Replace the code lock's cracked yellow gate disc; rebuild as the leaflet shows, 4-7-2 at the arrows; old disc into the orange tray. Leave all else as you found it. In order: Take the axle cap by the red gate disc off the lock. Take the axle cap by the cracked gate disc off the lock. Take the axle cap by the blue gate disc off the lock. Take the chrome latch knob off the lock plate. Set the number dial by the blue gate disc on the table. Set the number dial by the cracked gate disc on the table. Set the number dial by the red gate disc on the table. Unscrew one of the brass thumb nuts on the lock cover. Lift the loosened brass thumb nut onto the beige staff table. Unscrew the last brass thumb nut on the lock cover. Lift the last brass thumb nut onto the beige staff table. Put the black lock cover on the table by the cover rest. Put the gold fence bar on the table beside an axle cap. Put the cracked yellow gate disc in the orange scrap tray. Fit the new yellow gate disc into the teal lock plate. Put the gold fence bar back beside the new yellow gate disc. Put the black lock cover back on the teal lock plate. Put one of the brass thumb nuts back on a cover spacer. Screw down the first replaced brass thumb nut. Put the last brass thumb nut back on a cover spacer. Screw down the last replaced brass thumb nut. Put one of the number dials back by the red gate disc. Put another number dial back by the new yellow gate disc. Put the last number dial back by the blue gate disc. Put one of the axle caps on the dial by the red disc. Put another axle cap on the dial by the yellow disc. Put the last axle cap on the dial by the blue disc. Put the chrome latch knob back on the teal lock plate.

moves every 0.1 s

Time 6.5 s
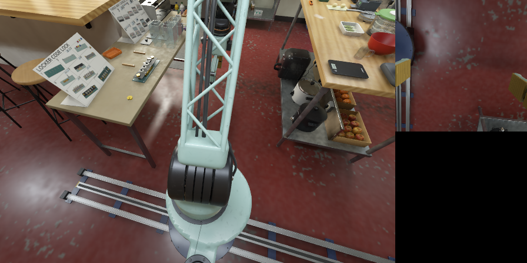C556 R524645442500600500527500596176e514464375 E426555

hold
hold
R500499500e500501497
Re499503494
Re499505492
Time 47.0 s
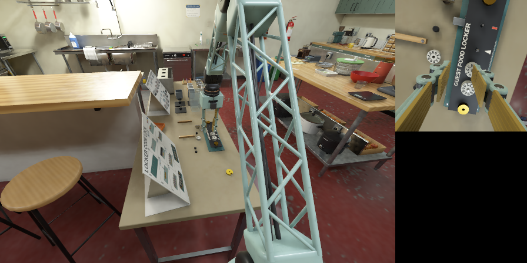C536 R520650461499600500598501520044e528486374 E469536

R516508501499497499500
R507505501
hold
hold
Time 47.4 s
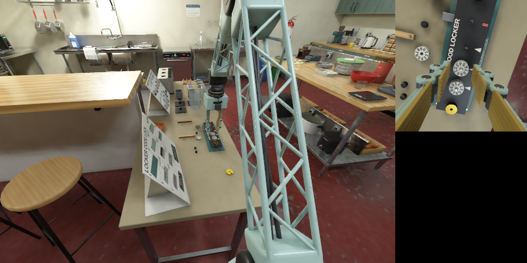C536 R525652462499600499597501522044e531488376 E469536

hold
R500508500
R500514500501500499500
R500514500
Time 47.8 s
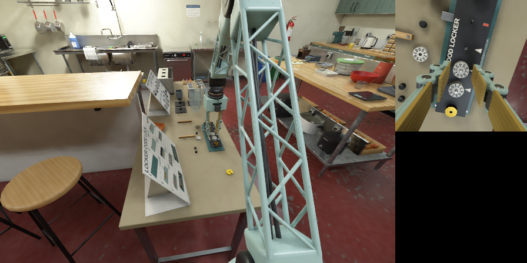C536 R525656462500600500597500522044e530489377 E469536

R499507499
R500503500
hold
R501500500500500500460
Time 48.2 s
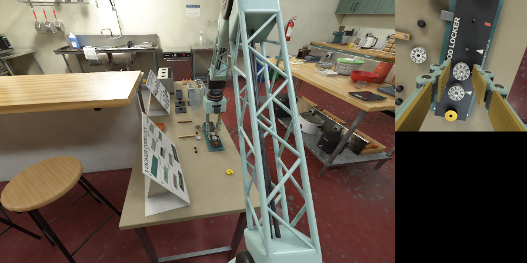C536 R524658462501600500597499522044e530490378 E469536

R500500500500500500460
R500500500500500500460
R500500500500500500461
hold
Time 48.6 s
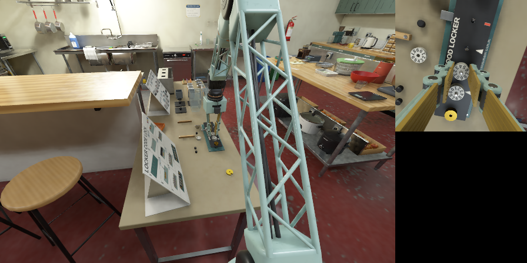C536 R525658462501600500597499522029e530490378 E469536

R500500500
hold
hold
R500492500
R500484500
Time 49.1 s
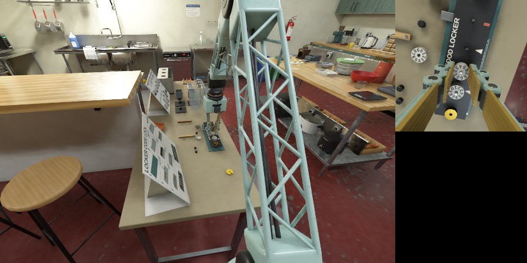C536 R525655462501600500597499522029e530489377 E469536

R500476500
R498474499
R489475493499501500500
R478482487500502500500
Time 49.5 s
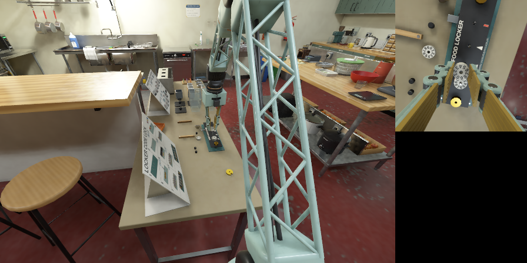C536 R523646461500600501598500522029e529484371 E469536

R468491480500503500500
R462500477499503500500
R464515479499503500500
R471528483499504501500
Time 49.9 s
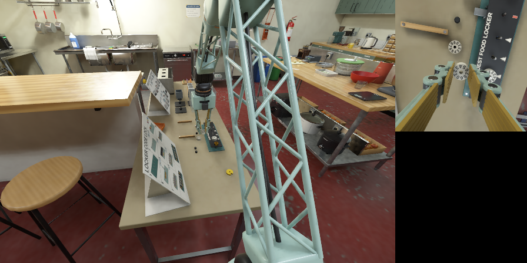C536 R506648451502600501599498516029e520480366 E469536

R483537490
R493537496499502502500
R499532499
R500523500
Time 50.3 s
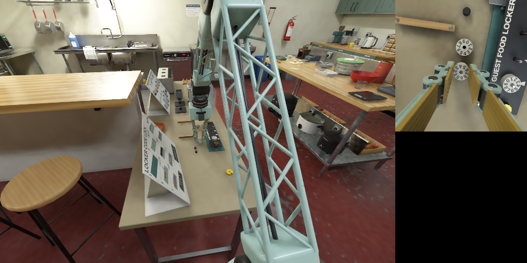C536 R503663449500600499599500514029e517487373 E469536

R500512500501500500500
R500507500
hold
R500501500
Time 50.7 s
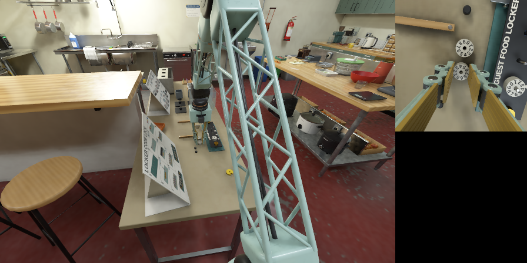C536 R503665449501600500599499514029e516489375 E469536

hold
hold
R500501500500500500515
hold
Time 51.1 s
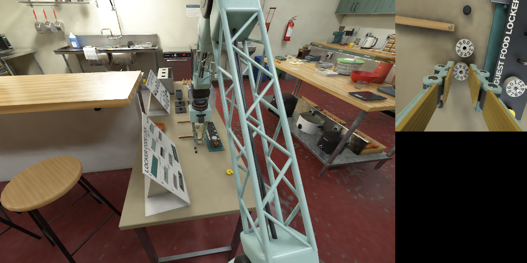C536 R503665449500600500599500514030e516489375 E469536

hold
hold
hold
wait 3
R500492500500501500500
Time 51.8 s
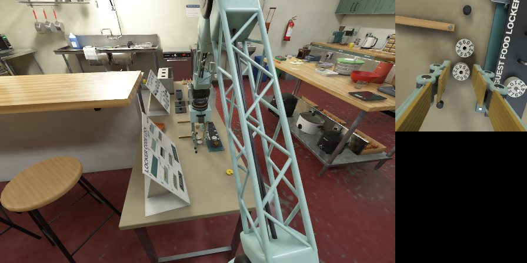C536 R503665449501600500599499514044e516489375 E469536

R501482500500502500500
R506472500500504500500
R513468502500506500500
R527474502500507500500
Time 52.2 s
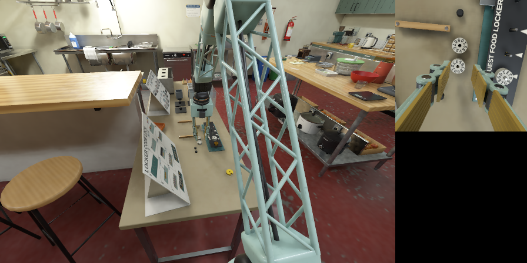C536 R506655449501600501600499508044e519483369 E469536

R538483503500507500500
R541495504499507500500
R536501503499508500500
R525506502499508499500
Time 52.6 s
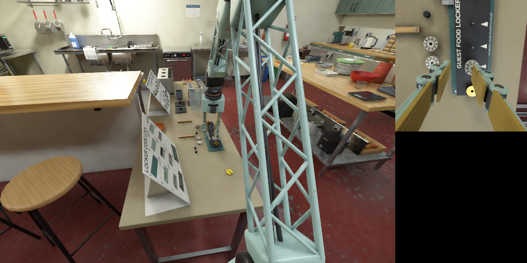C536 R522651450499600500600501496044e529481368 E469536

R515507501500507499500
R507505501
hold
hold
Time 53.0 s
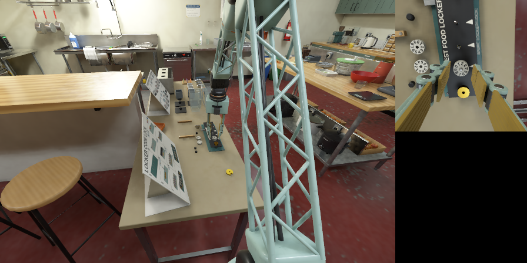C536 R526653450500600500599500490044e531482369 E469536

hold
hold
R500507500
R500514501
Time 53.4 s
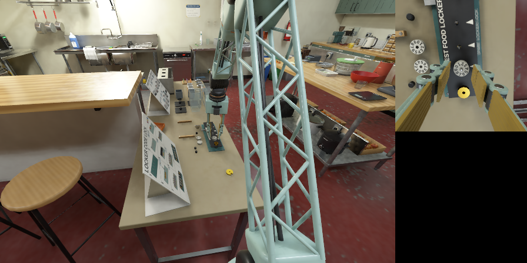C536 R526653451500600500600500490044e531483370 E469536

R500514501
R500507500
R500502500
hold
